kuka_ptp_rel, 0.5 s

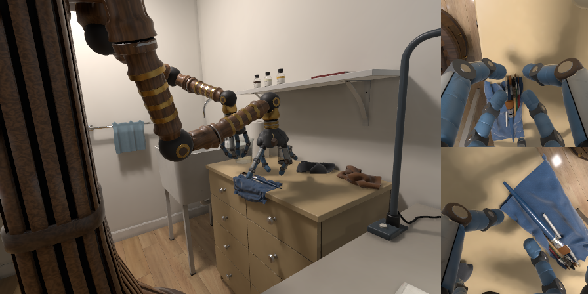R joints -56 22 53 99 -18 -107 -98, 638 -98 213, 6 1 -100, -10 99 0, 48, tips 0 -34 179, 146 0 158, 0 34 179, -143 0 160. L joints 42 79 -116 109 64 -68 -60, 613 149 245, 10 0 -99, 71 70 7, 40, tips 0 30 179, 30 0 179, 0 -30 179, -30 0 178. Torso joints 464. Base. Camera 0 -781 494, 48 86 -18, 86 -50 -7

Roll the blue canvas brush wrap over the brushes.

R: PTP_REL {A1 -1.13, A2 0.53, A3 0.93, A4 -2.56, A5 -0.70, A6 1.81, A7 3.00}
R: GRIP(48.5)
L: GRIP(40.5)
